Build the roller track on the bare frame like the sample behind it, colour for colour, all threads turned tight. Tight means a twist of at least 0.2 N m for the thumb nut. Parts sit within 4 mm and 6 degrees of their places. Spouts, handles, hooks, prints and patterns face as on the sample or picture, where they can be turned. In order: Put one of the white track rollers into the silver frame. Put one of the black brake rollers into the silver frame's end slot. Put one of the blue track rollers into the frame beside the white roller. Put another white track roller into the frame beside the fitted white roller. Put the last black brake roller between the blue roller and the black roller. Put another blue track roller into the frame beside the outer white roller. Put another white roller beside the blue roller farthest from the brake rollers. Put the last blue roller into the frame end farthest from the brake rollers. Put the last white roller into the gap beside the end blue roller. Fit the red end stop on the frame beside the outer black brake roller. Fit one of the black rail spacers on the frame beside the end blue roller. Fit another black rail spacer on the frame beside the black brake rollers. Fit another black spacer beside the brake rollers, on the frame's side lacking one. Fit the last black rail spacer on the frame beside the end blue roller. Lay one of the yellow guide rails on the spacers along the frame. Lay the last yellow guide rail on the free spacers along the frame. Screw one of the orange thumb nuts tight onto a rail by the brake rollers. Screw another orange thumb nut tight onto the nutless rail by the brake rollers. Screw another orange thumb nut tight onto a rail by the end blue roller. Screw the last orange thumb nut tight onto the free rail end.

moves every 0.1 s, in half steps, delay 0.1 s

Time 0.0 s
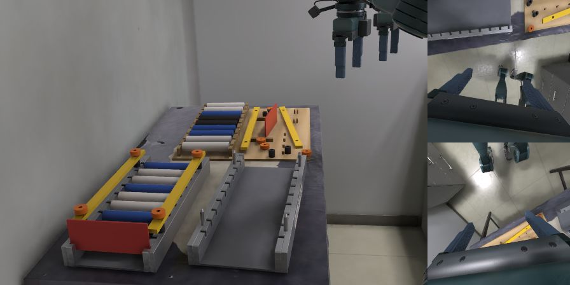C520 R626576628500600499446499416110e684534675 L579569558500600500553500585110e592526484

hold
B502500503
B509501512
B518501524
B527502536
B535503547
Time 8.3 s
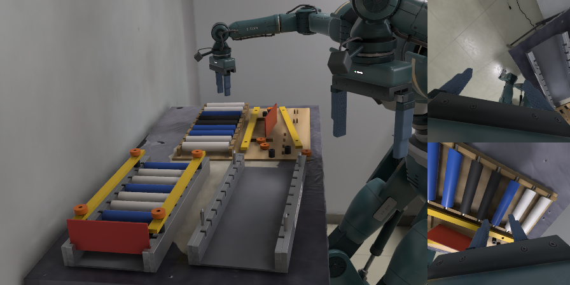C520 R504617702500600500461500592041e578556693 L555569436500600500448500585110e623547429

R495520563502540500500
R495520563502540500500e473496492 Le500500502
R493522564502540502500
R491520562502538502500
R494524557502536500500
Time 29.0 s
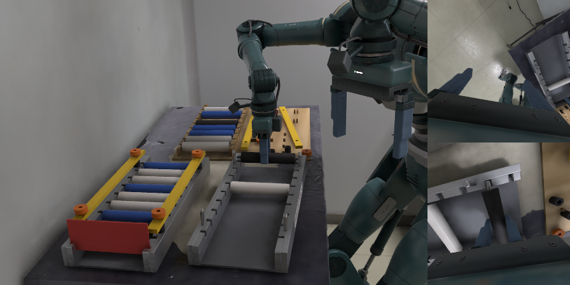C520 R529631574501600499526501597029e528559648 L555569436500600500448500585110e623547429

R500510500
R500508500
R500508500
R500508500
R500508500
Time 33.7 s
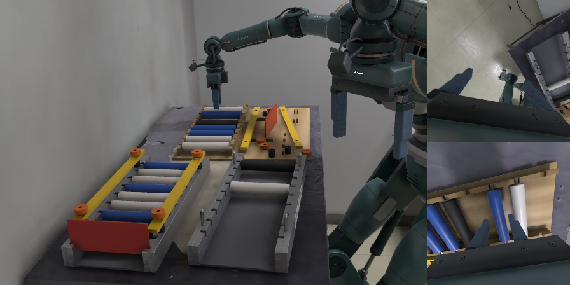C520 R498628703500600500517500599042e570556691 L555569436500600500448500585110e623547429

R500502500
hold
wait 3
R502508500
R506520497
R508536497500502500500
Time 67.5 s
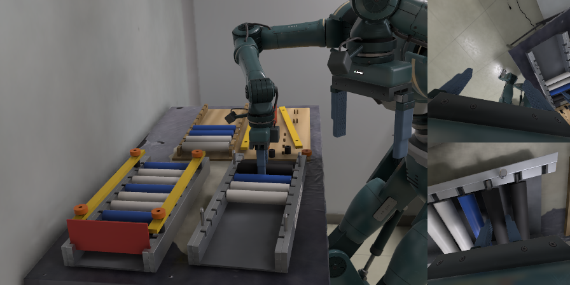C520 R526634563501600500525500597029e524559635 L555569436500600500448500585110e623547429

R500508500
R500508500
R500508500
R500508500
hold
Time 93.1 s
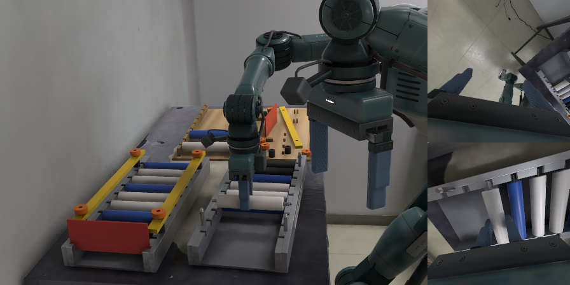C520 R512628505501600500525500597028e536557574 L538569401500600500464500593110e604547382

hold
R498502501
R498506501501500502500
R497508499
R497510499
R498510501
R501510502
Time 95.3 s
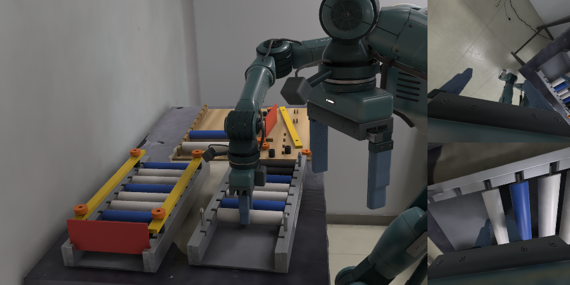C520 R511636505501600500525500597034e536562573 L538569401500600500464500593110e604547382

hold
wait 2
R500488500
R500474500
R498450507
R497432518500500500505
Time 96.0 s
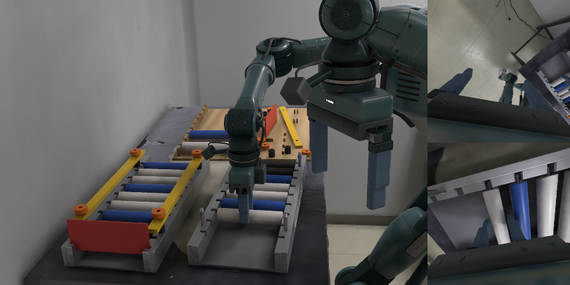C520 R511631505501600500525500597036e536559574 L538569401500600500464500593110e604547382

R491430549
R487442578
R484460600
R483476604500498500500
R485486608
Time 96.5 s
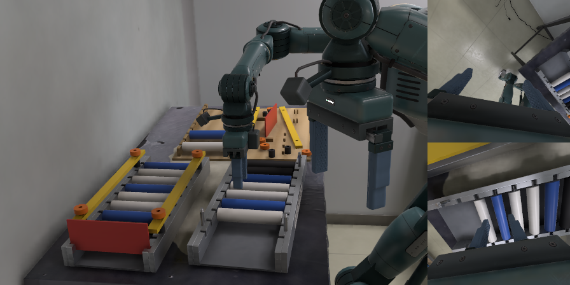C520 R508618523500600500525500597041e539551593 L538569401500600500464500593110e604547382

R485492608499498498500
R483498611501498497500
R483500609502496499500
R483500609
R483500609500498500500e539498563
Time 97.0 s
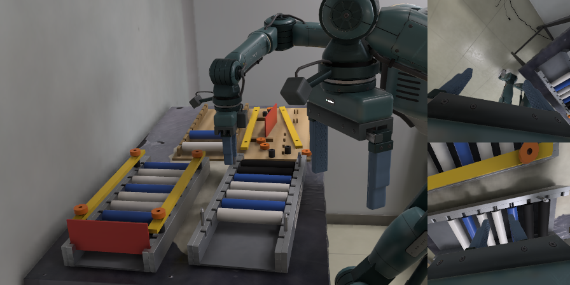C520 R504617551500600500522500597041e548551614 L538569401500600500464500593110e604547382

R481500609e543496560
R481500609500498500500e540500552
R483500609e541502548
R483500609500498500500e539502542
R483500609e535502535
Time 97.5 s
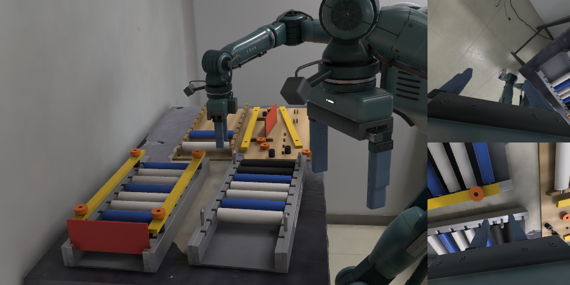C520 R499617580500600499521501598041e558551628 L538569401500600500464500593110e604547382

R483500609502498499500
R483502611
R483500611501498502500
R483500611501498502500
R483502609
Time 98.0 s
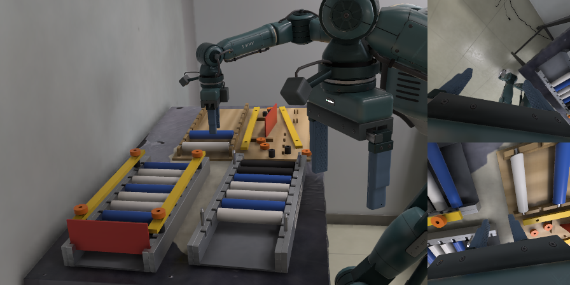C520 R495617612500600499519501598041e566553634 L538569401500600500464500593110e604547382

R480504607502498499500
R481506609502496499500
R483512609
R483520604
R485532589
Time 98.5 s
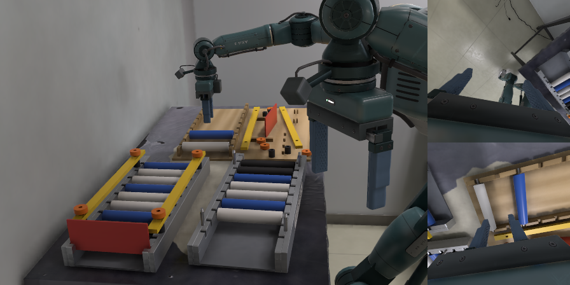C520 R490619640500600499517500598041e564556633 L538569401500600500464500593110e604547382

R487540569501498502500
R492538540
R497528516
R499516503502500499500
hold
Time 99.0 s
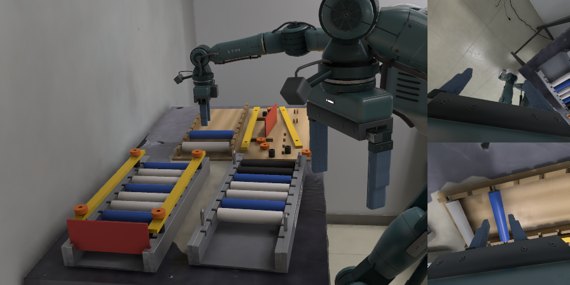C520 R488627650499600499516501599041e560561629 L538569401500600500464500593110e604547382

R498502501
hold
hold
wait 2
R504508499
R510520499
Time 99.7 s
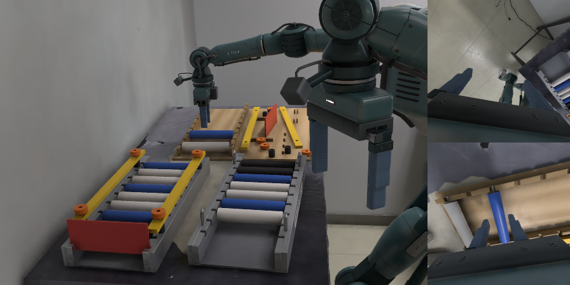C520 R488628650500600500517500599041e559561629 L538569401500600500464500593110e604547382

R513538500499502498500
R513548500
R506544498
R502530499
R499514498
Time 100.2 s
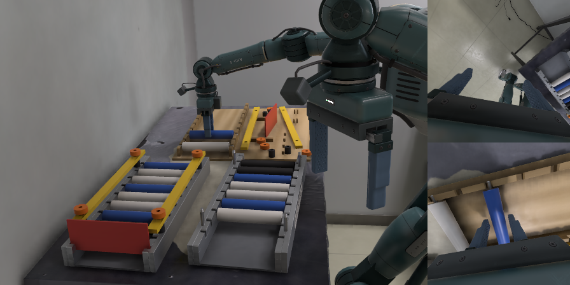C520 R491638650501600500517500598041e560565628 L538569401500600500464500593110e604547382

hold
R500500500
hold
R500500500500500500482
hold
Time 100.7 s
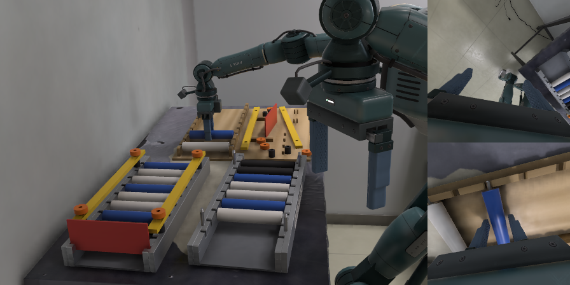C520 R491639650500600500517500598041e560565628 L538569401500600500464500593110e604547382

hold
hold
R500498500
R500488500
R500472500500500500493
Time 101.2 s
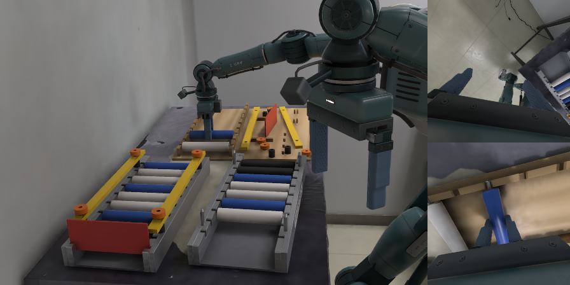C520 R491638650500600500517500598028e560565629 L538569401500600500464500593110e604547382

R500446500500500500504
R501424496
R500404487500502500500e516448518
R503402472
R506428439
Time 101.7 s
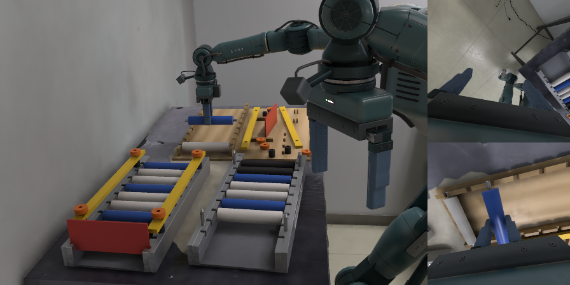C520 R491620648500600500518500598028e564555633 L538569401500600500464500593110e604547382

R508464409
R510488394499502498500
R510496389
R510500387
R510500387498502501500
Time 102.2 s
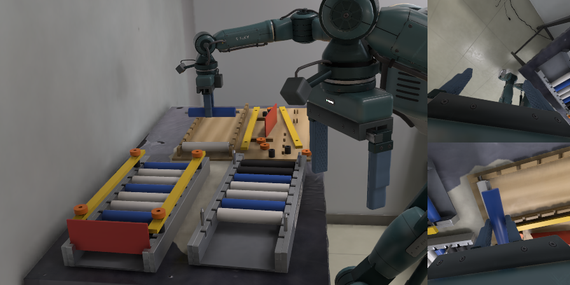C520 R493613623501600500519500598028e566552635 L538569401500600500464500593110e604547382

R510500387e483494487
R510500387e477492480
R510500387e470494474
R510500387499502498500e469494470
R508498388e462492462
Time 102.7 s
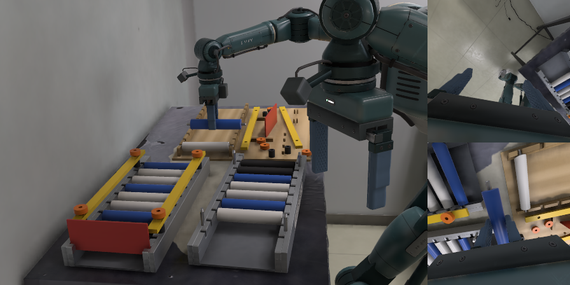C520 R496613594501600500520500598028e560550629 L538569401500600500464500593110e604547382

R510500387500502500500
R510500389
R510498389498502501500
R510498389
R510500387
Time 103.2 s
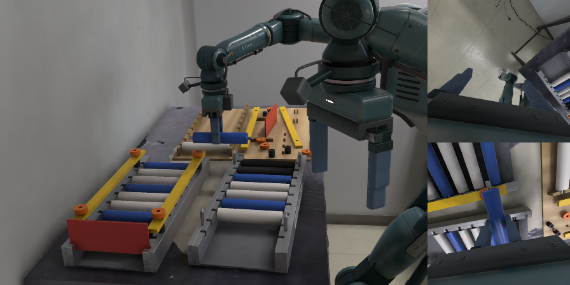C520 R498613565501600500522500598028e549550616 L538569401500600500464500593110e604547382

R510500387500502500500
R510500387
R510500389e466494421
R508500390
R508498388498502501500
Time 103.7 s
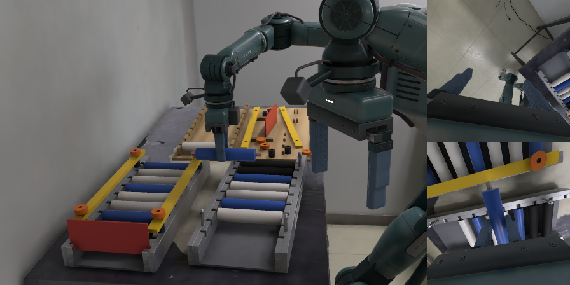C520 R501613535501600500523500597028e540549596 L538569401500600500464500593110e604546382

R510498387
R510498389500502500500
R510498389501502502500
R510500387
R508502390
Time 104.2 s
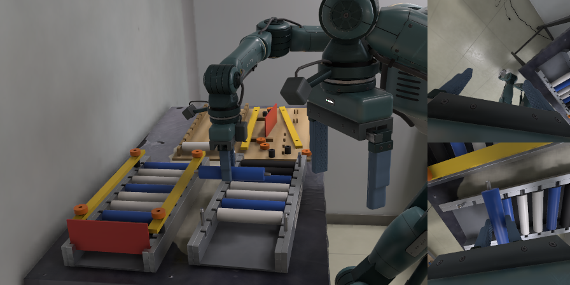C520 R504613506501600500525500597028e536550570 L538569401500600500464500593110e604546382

R510512394498502501500
R508524403
R505550431
R503568463
R501560489
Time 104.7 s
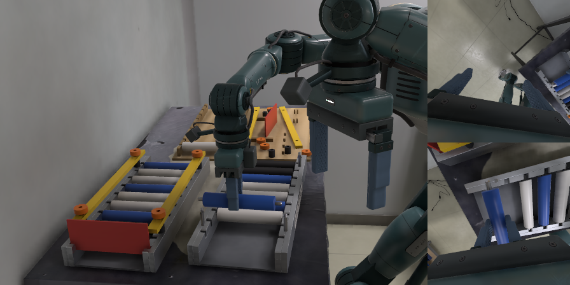C520 R506621483502600499526500597028e540558548 L538569401500600500464500593110e604546382

R499536498
R498516501
R498508501
hold
R501500502
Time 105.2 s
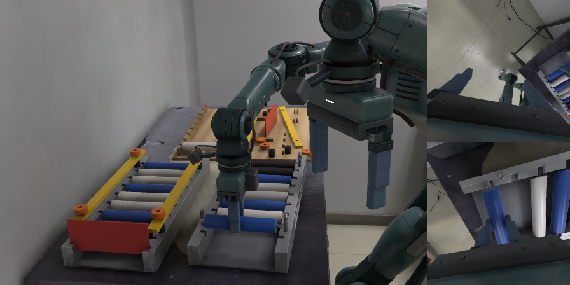C520 R506628482501600499526501597028e540561547 L538569401500600500464500593110e604546382

hold
hold
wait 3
R500502500
R500506500502498499500
R502510499
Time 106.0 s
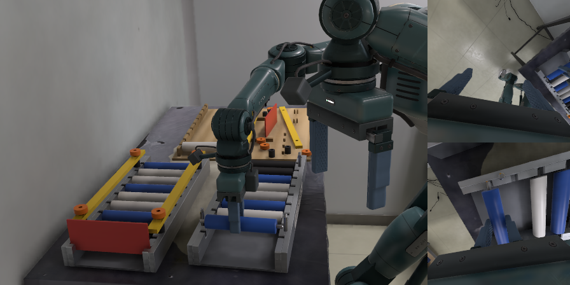C520 R506628482501600500525500597028e541561547 L538569401500600500464500593110e604546382

R502510499
R500510500
R500510500
R500510500
R500508500
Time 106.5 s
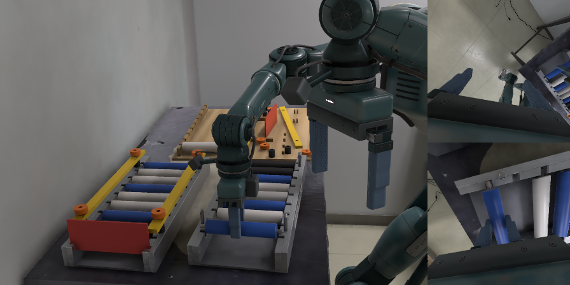C520 R506632482501600500525500597028e541562546 L538569401500600500464500593110e604546382

R500510500
R502510499
R502510499
R500510500
R500510500
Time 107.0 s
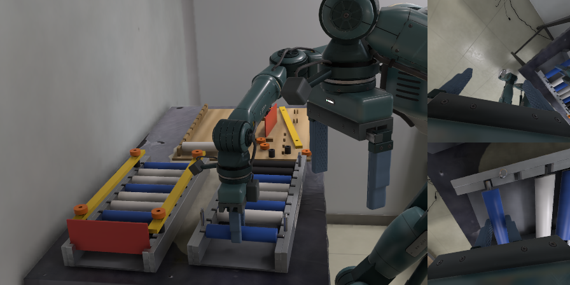C520 R506634482501600500525500597028e541564546 L538569401500600500464500593110e604546382

R500510500
R500510500
R500510500
R500508500
hold
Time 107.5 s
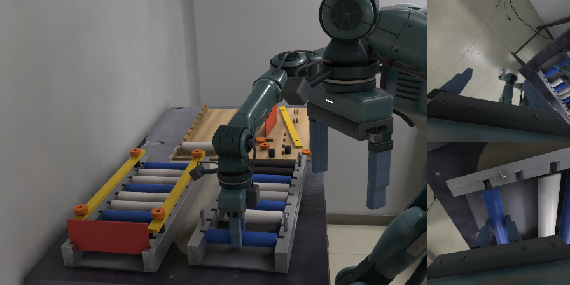C520 R506637482502600500525500597028e542565546 L538569401500600500464500593110e604546382

R500502500500500500510
R500502500500500500508
hold
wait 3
R500488500
R500472500
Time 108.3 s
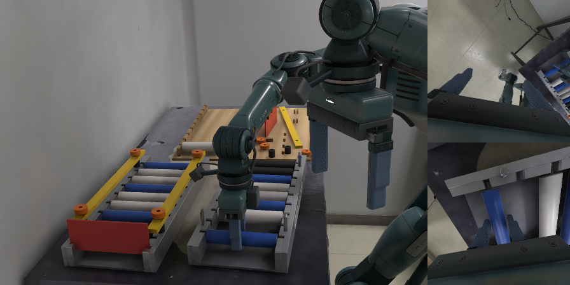C520 R506637482502600500525500597036e542565546 L538569401500600500464500593110e604546382

R497448505
R498430513500500500505
R493426542
R489434571
R486450593499498498500
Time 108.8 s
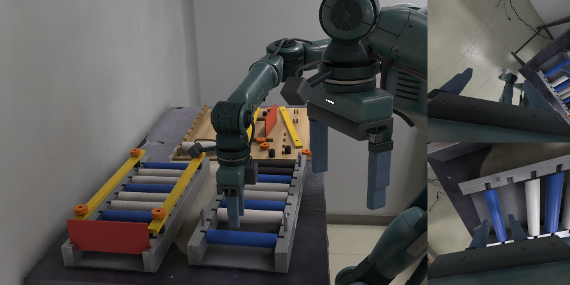C520 R505622488501600500525500597041e538555557 L538569401500600500464500593110e604546382

R485466602
R485482608
R485490608502498499500
R483494611
R483498611500498500500
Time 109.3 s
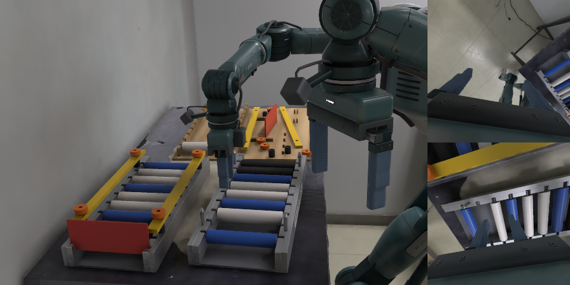C520 R501614515501600500523500597041e537551583 L538569401500600500464500593110e604546382

R483502611500498500500
R485502608
R485500608502498499500
R485500608e527494569
R483500611500498500500e530496568
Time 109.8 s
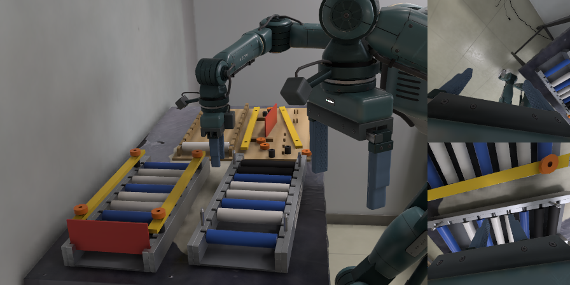C520 R497614544501600500521500598041e543550604 L538569401500600500464500593110e604546382

R483498609500498500500e534500565
R483500609e534502558
R485500608502498499500e534500552
R485500610e532502546
R483500611500498500500e533504544
